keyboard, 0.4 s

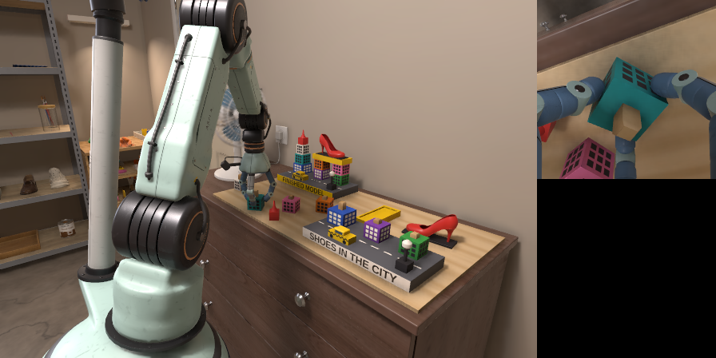R -44 351 909, 0 100 0, 22 0 98, 44, tips 0 -28 145, 27 14 146, -27 15 146. Base. Camera 1275, 0 30 95, 100 1 0

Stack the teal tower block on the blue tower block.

> d20 r53 s13 e7 x15
